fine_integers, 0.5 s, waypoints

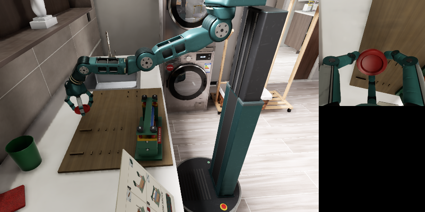R 732 64 126, 0 0 -100, -99 17 0, 68, tips 0 -42 152, 37 21 152, -38 22 152. Base. Camera 377 884 672, -4 -83 -56, -100 5 -2
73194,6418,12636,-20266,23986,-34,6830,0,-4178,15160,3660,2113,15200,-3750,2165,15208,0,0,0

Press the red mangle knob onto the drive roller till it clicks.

73223,6418,19150,-20261,23980,-50,5359,0,-1006,13981,-233,-125,13252,252,-179,13154,4,0,-1
